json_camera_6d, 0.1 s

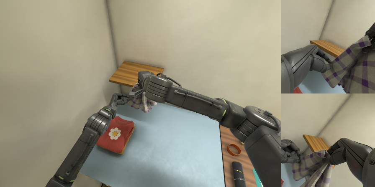R 1 -37 568, -12 36 92, -19 -92 34, 0, tips 13 30 106, 18 44 106, 3 41 106, -11 39 103, -23 39 92. L -63 24 634, 80 -9 60, 45 75 -49, 0, tips 11 -33 104, 14 -46 105, 5 -37 55, -8 -35 49, -18 -34 44. Base. Camera 810, 0 -70 -72
{"right": {"position": [0.001, -0.037, 0.568], "rotation": [-0.974, 0.137, -0.181, -0.192, -0.922, 0.335], "gripper": 0.000, "thumb": [0.013, 0.030, 0.106], "index": [0.018, 0.044, 0.106], "middle": [0.003, 0.041, 0.106], "ring": [-0.011, 0.039, 0.103], "little": [-0.023, 0.039, 0.092]}, "left": {"position": [-0.063, 0.024, 0.634], "rotation": [0.403, -0.661, -0.633, 0.453, 0.745, -0.489], "gripper": 0.000, "thumb": [0.011, -0.033, 0.104], "index": [0.014, -0.046, 0.105], "middle": [0.005, -0.037, 0.055], "ring": [-0.008, -0.035, 0.049], "little": [-0.018, -0.034, 0.044]}, "base": [0.000, 0.000, 0.000]}

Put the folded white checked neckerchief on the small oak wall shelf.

{"right": {"position": [0.001, -0.038, 0.568], "rotation": [-0.974, 0.137, -0.182, -0.192, -0.922, 0.335], "gripper": 0.000, "thumb": [0.014, 0.043, 0.102], "index": [0.017, 0.036, 0.103], "middle": [0.004, 0.036, 0.104], "ring": [-0.011, 0.039, 0.102], "little": [-0.023, 0.039, 0.092]}, "left": {"position": [-0.056, 0.024, 0.635], "rotation": [0.403, -0.661, -0.633, 0.453, 0.745, -0.489], "gripper": 0.009, "thumb": [0.013, -0.023, 0.105], "index": [0.013, -0.056, 0.106], "middle": [0.005, -0.036, 0.061], "ring": [-0.008, -0.034, 0.052], "little": [-0.018, -0.033, 0.047]}, "base": [0.000, 0.000, 0.000]}
